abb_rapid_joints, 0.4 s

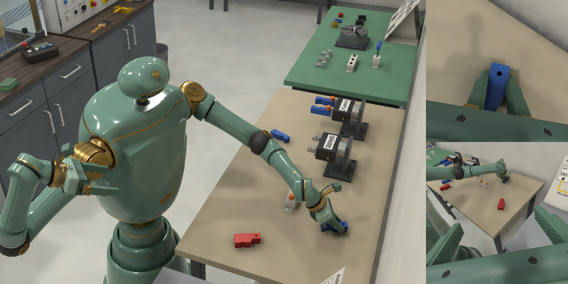R joints 7 67 68 126 -80 112 -52, 283 -330 395, 45 78 -43, 89 -45 10, 110. L joints 71 19 -59 60 47 -94 -78, 717 267 19, 52 39 -76, 61 -79 1, 26. Torso joints 284. Base. Camera 1154 -963 1240, -51 64 -57, 79 62 -1
T_ROB_R: MoveAbsJ [7.2,67.5,68.5,126.4,-79.8,112.1,-52.1], vmax, fine, tool0;
T_ROB_R: g_MoveTo 110.0;
T_ROB_L: MoveAbsJ [70.9,19.3,-59.4,60.3,46.6,-94.3,-77.9], vmax, fine, tool0;
T_ROB_L: g_MoveTo 25.8;
Set_torso [284.4];
Set_base [0.0,0.0,0.0];

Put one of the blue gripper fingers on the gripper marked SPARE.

T_ROB_L: MoveAbsJ [73.2,20.3,-56.6,64.3,50.6,-101.6,-77.4], vmax, fine, tool0;
T_ROB_L: g_MoveTo 15.8;
